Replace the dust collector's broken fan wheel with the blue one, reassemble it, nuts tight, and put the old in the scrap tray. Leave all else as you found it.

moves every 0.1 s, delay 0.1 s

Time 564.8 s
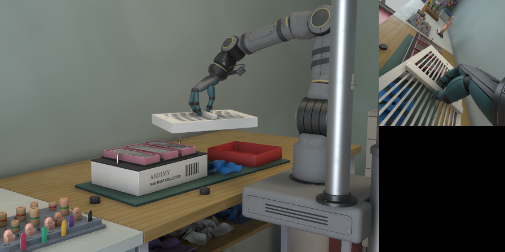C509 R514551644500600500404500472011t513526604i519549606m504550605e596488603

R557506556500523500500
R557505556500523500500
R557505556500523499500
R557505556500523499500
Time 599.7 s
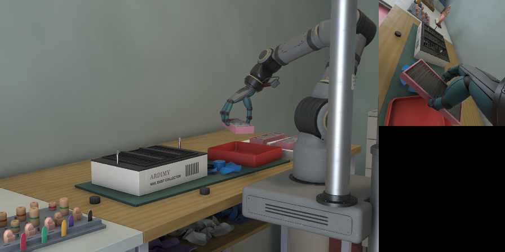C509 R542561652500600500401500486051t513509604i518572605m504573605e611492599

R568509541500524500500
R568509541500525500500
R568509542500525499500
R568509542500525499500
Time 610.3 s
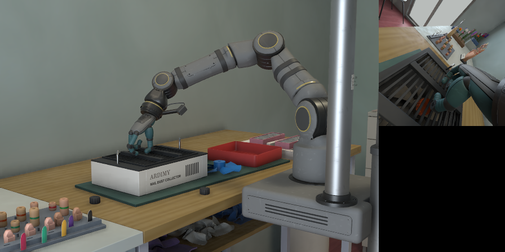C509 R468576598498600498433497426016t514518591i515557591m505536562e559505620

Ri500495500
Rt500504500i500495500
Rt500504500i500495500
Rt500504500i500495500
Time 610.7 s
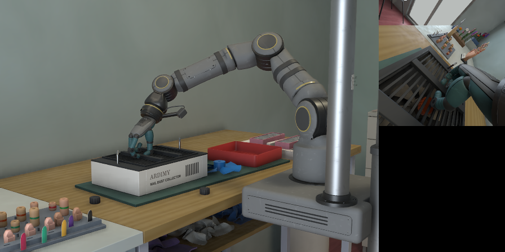C509 R468578599498600498433497426009t514523591i515551592m505536562e558506620

Rt500504500i500501500
Rt500504500i500501500
Rt500499499i500499499
Rt501506496i502490495m500500499
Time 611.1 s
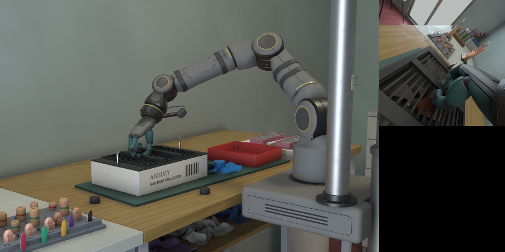C509 R468578599498600498433497426005t514526591i515551592m505536562e558506620

Rt502513492i504483490m500500497
Rt503519489i505480486
Ri504481487m500500497
Rt503520489i505480486m500500497
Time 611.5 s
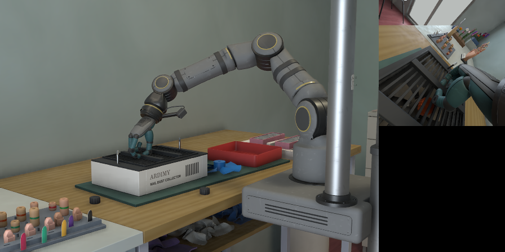C509 R468578598498600498433497426003t515527590i515549592m505536560e558506620

hold
Rm500500497
R501499501
R501494501
R501487501t503519488m500500498
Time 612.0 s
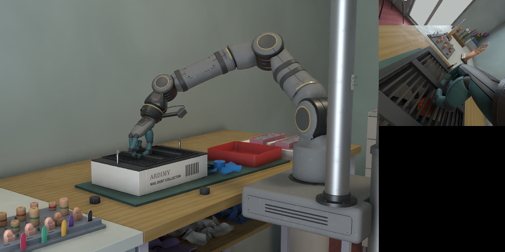C509 R468578598498600498433497426003t515527591i515549592m505537556e558506620

R501480501
R501475501500500500500
R501471501m500501498
R501468501
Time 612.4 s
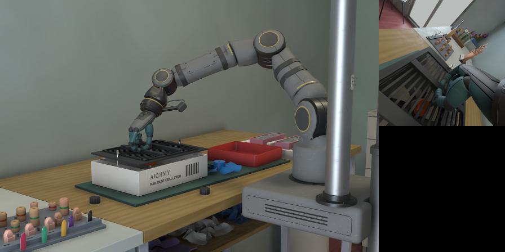C509 R468573598498600498433497426003t515527591i515549592m505537554e559504619

R501462501
R503458504500501500500
R510461511500504500500
R518467520500507499500
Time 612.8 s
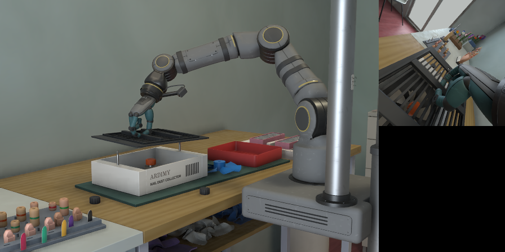C509 R468562599498600498433497426004t516527591i515548592m505538553e561501617

R529480532500511499500
R539491543500515499500
R547500551500517499500
R551505556500519499500
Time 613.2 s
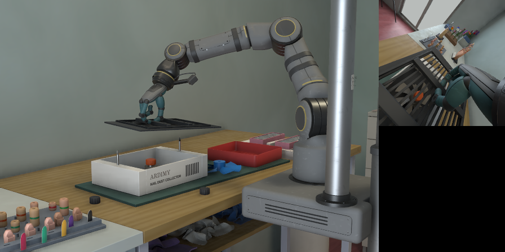C509 R477555608498600498425498434004t516527591i515548592m505538553e569496614

R553507559500520499500
R554508559500521499500e540491490
R554508560500521499500
R554508560500521498500t500520487
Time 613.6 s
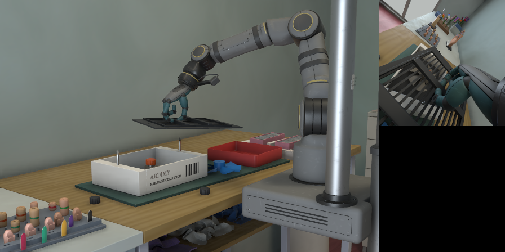C509 R493557626498600499413498451004t516527591i515548592m505538553e583491611

R554508560500521498500
R554508559500521498500
R554508559500521499500
R554508560500521499500
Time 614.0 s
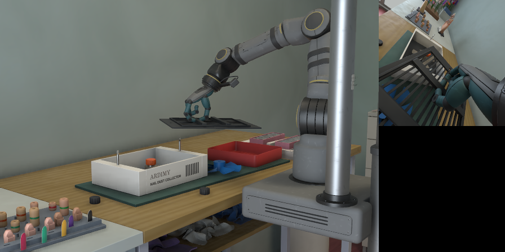C509 R509560643499600499404499472004t516527591i515548592m505538553e592490608

R554508560500521499500
R554507560500521499500
R555508560501521498500
R555508560501521498500
